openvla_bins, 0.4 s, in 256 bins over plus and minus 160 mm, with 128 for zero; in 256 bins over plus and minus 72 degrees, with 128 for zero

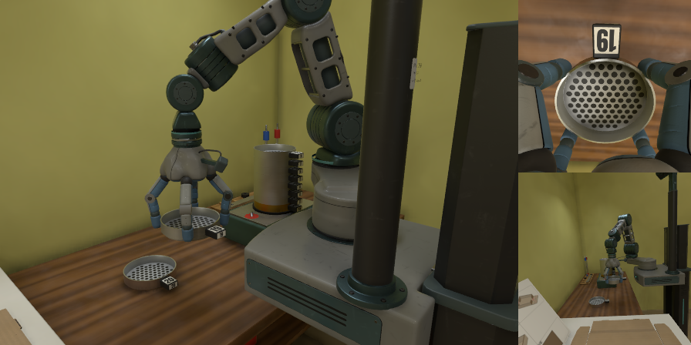R -143 99 765, 0 97 26, -100 2 -9, 117, tips 0 -67 157, 68 0 158, 0 69 157, -68 0 158. Base. Camera 478, 0 -97 -26

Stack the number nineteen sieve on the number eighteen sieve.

163 69 176 128 129 128 163 128 128 128 128 128 128 128 128 128 128 128 128 128 128 128
